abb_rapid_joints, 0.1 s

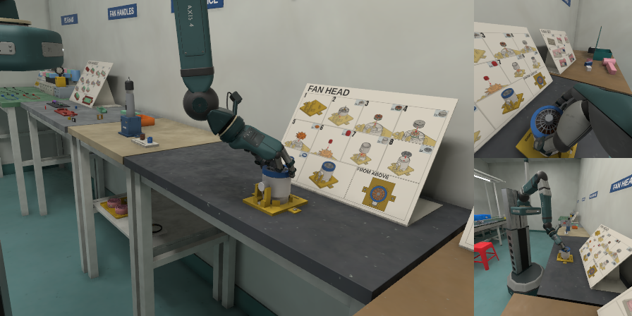R joints 14 66 108 -44 55, 629 -102 87, 50 39 -77, 58 -82 -3, 43, tips 15 7 124, 15 86 125, 7 44 64. Torso joints 781. Base. Camera 321 -860 343, 26 93 -27, 97 -26 4
MoveAbsJ [13.7,65.6,107.9,-44.1,55.2], vmax, fine, tool0;
g_MoveTo 43.1;
Set_thumb [15.1,6.8,124.3];
Set_index [15.1,86.3,125.2];
Set_middle [6.6,43.5,64.1];
Set_torso [780.9];
Set_base [0.0,0.0,0.0];

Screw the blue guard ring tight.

MoveAbsJ [13.8,69.6,108.6,-55.6,64.5], vmax, fine, tool0;
g_MoveTo 28.1;
Set_thumb [16.5,21.0,124.1];
Set_index [16.1,71.1,125.2];
Set_middle [6.6,44.5,63.3];
